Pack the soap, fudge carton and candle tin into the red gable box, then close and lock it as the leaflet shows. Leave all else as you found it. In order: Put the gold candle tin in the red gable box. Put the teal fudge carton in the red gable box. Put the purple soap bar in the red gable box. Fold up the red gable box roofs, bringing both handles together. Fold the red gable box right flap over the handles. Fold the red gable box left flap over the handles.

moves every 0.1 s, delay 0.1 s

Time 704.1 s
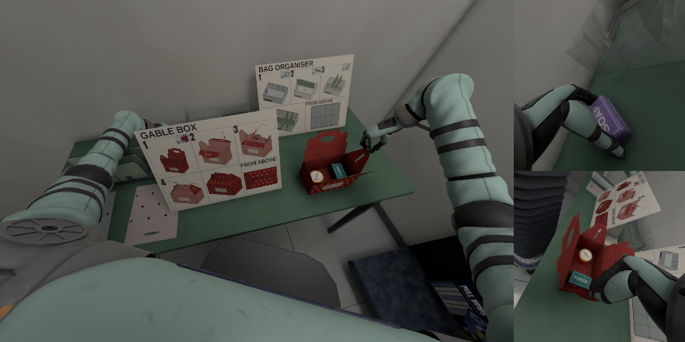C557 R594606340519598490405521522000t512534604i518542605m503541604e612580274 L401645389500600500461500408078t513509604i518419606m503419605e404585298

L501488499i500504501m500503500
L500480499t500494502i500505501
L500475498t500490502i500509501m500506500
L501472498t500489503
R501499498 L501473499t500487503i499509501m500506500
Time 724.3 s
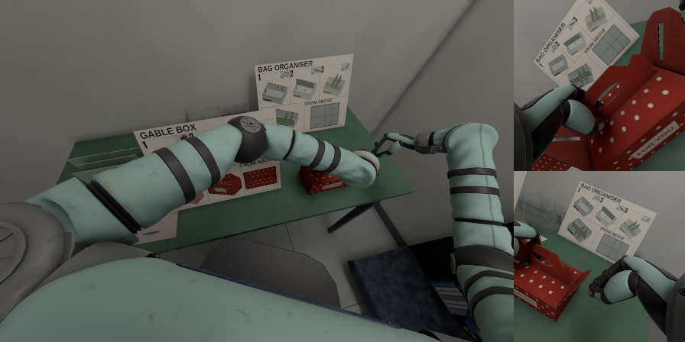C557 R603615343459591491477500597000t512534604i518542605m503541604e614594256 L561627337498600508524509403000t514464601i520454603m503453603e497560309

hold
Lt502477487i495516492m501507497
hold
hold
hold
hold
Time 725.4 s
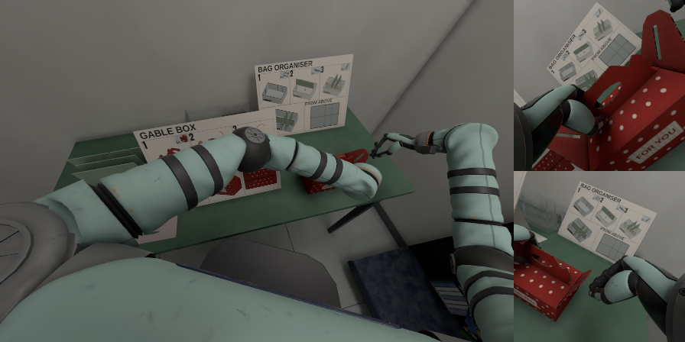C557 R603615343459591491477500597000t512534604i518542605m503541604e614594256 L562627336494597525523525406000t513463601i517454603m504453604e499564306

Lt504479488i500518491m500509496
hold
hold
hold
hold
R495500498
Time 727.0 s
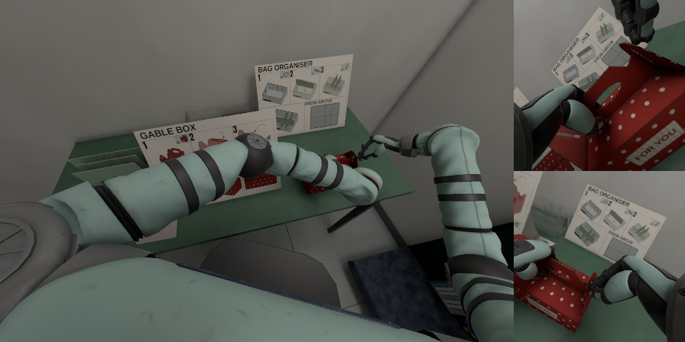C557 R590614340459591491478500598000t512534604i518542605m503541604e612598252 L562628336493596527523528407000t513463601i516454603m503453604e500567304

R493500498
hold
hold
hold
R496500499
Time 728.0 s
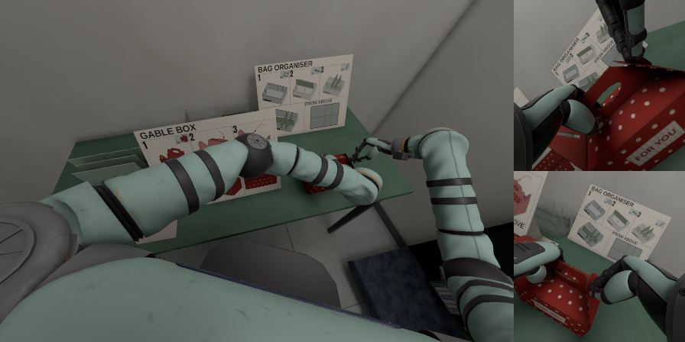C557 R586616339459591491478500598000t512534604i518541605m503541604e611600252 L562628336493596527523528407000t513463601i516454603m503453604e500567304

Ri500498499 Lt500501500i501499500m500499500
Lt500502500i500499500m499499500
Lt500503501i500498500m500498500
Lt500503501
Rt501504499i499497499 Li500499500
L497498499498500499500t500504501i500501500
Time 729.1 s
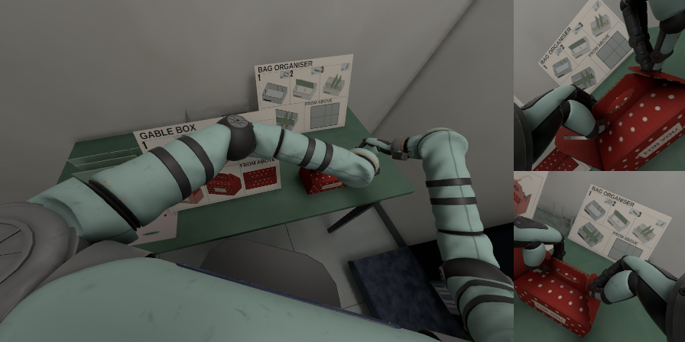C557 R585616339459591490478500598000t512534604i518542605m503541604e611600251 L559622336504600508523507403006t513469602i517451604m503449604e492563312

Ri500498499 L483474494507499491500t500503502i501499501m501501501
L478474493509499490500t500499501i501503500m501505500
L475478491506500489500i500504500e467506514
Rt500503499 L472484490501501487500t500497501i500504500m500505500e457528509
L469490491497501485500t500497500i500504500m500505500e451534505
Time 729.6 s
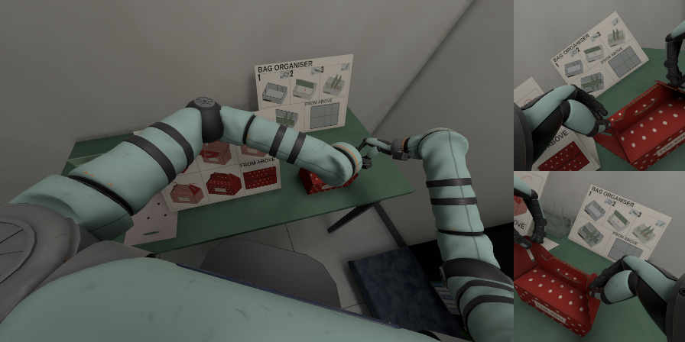C557 R585616339458590491478500598000t512534604i518542605m503541604e611600251 L550609333523596515523510403006t513471604i518452605m504452605e476559322

L470500491496501487500t500496500i500504500m500505500e454536499
L474511490496502490500t500495500i500505500m500504500e460540491
L485519493498501494500e474538487
L496521497i500502500e491530486
L508511500t501490496i499507497m500504498e505522488
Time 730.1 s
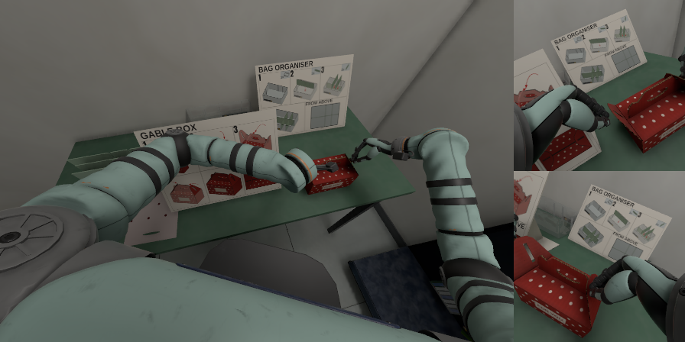C557 R586616339459591490478500598000t512534604i518542605m503541604e611600251 L539615328541591509522500402000t512466605i518457606m504458606e454582318

Ri499497499 L517498503t503478490i498515493m500507496e515514490
L519494504t503476488i498517492m501508496e518511490
Rt501503499 L518495503t502485494i498511496m501504498e517510490
L515497502t501496498i498504498m500501499e515509490
L513499502500500499500t501501500i500502499m499499500e513504494
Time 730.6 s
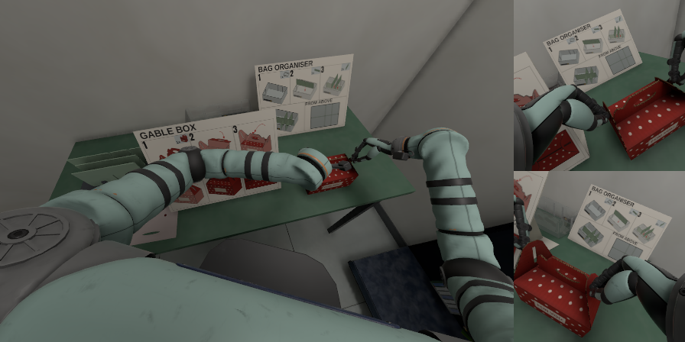C557 R586616339459591490478500598000t512534604i517542605m503541604e611600251 L548614330541591509522500402000t512462603i517457606m504460605e461588314

L511500502t501500499i502502499
L509501502t501500499
L507502501
L506501500
L504500500t500499500
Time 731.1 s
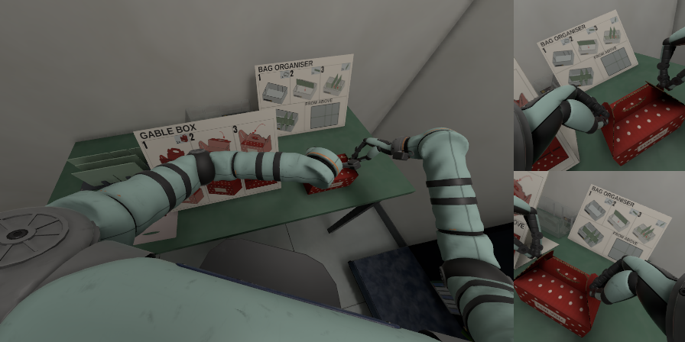C557 R586616339459591490478500598000t512534604i517542605m503541604e611600251 L554615332541591509522499402000t512464603i519457605m503459605e467588312

L503500500
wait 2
L499499499
Lt500499499
Lm500501500
hold
R500497500 L498498499
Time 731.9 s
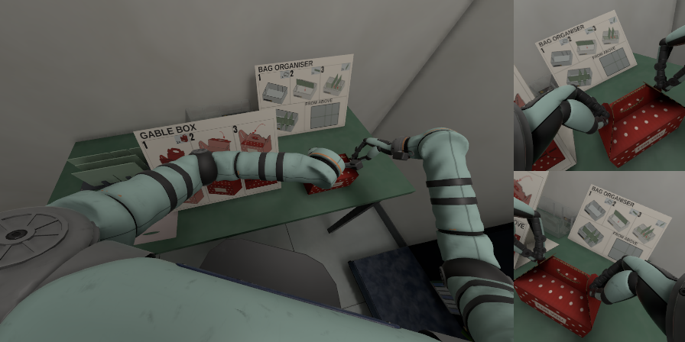C557 R586616339459591490478500598000t512534604i517542605m503541604e611600251 L555616332541591509522500402000t512464603i519458605m503459605e469588312

R507491501e501497504 L491491497
R514483502t501502499i500498499 L484483496t500499500i500501500m500499500
R518477504t500491502i501510503m500511504 L480477495t499511503i502489503m499488503
R520474505t500470503i501527504m499528505 L477475494t500529503i502470503m499472504e487501503
R522471505t500458499i500543499m500542501 L476472493t500544500i500458499m500457501e489505499
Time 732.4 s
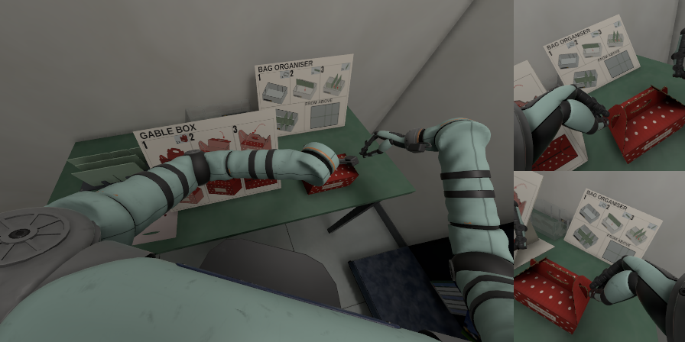C557 R594607341459590490478500598017t512524606i518553608m503553608e615594255 L547607330542590509522500402017t511475605i520445608m503447608e463589312

R524469505t501466497i499533497 L474470493t501536497i499470497m501468498e492510494
R525468506i499521495 L473469493i498480495m501482497
R525469506m501510498 L474469493m501490498
R521473505t500497499i500504499m500506498 L478474494i499493498m500494499e498503498
R516478503m500504499 L483480496t500501500e498500501
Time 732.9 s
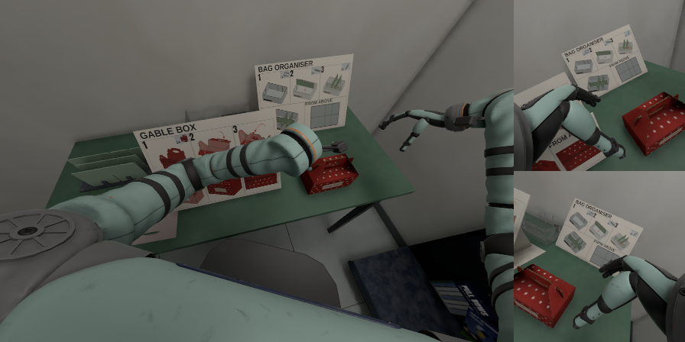C557 R608591344458590490478500598081t513490603i518589604m503588606e621581261 L534592327542590509522499402081t512511603i518413605m504411606e459594310

R508487501 L490488499e499501499
L496495499500500500500e500501499
hold
hold
hold
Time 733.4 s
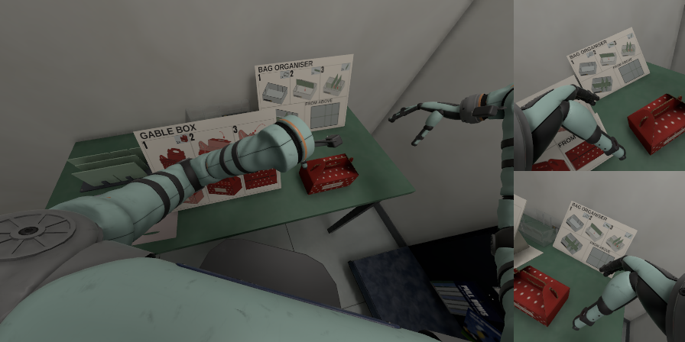C557 R610589345459591490478500598081t513489603i518589604m503590605e622579262 L532589327542590509522500402081t512511603i518411604m503410606e459594309

hold
hold
hold
hold
hold
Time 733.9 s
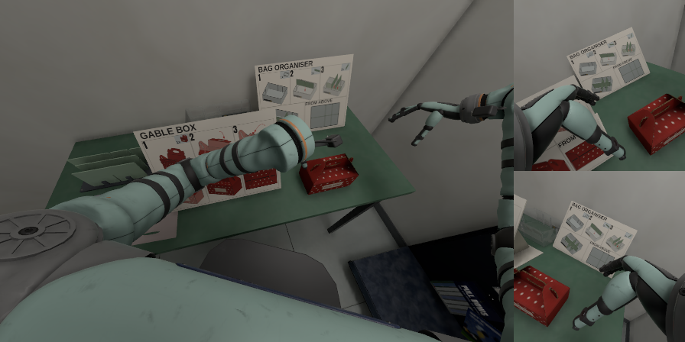C557 R610589345459591490478500598081t513489603i518589604m503590605e622579261 L532589327542590509522500402081t512511603i518411604m503410606e459594309

hold
hold
hold
hold
hold
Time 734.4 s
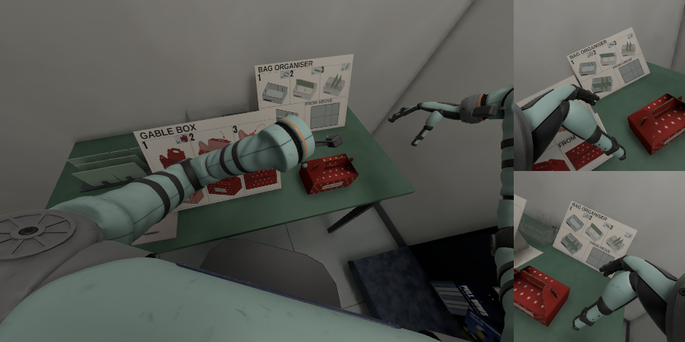C557 R610589345459591490478500598081t513489603i518589604m503590605e622579262 L532589327542590509522500402081t512511603i518411604m503410606e459594309

done
